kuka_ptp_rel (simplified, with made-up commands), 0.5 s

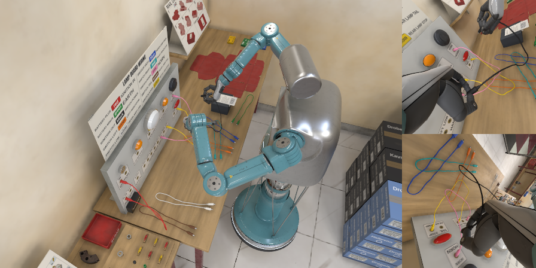R joints 115 51 -122 122 52 -28 -49, 520 -140 246, 90 6 -43, -29 81 -50, 1, tips 18 34 107, 19 55 110, 7 45 63. L joints 65 37 -55 108 61 -76 15, 500 107 219, 0 0 -100, -72 69 0, 0, tips 18 -36 105, 19 -56 107, 7 -45 63. Torso joints 354. Base. Camera 155 975 1329, 20 -61 -77, -95 -32 0

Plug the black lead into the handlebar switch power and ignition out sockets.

R: PTP_REL {A1 -0.05, A2 0.03, A3 0.06, A4 0.05, A5 -0.03, A6 -0.06, A7 0.01}
R: GRIP(0.0)
R: SET_thumb({thumb_x -1.1, thumb_y -3.0, thumb_z 3.1})
R: SET_index({index_x -0.9, index_y 2.0, index_z 3.1})
L: PTP_REL {A1 4.45, A2 -11.26, A3 -2.65, A4 -6.05, A5 -0.45, A6 -2.10, A7 -0.93}
L: GRIP(0.6)
